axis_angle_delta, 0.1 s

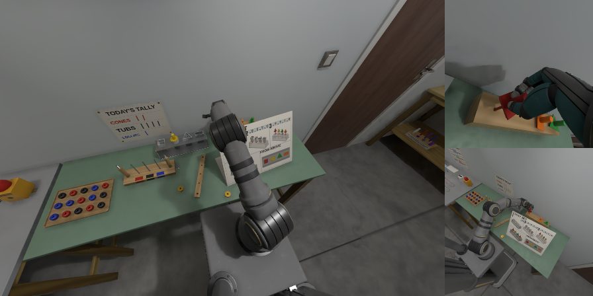R 653 -15 140, 0 -1 -100, 94 -34 0, 7, tips 13 31 103, 17 49 104, 4 52 105. Base. Camera 12 140 758, 58 -16 -80, -26 -97 0

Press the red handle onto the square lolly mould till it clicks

position: 0.0 0.0 2.0; rotation: -0.29 0.95 0.07 0.1; gripper: 0.0; thumb: 0.1 1.4 -0.5; index: -0.1 -0.9 -0.3; middle: 0.0 -0.7 -0.3
base: 0.0 0.0 0.0
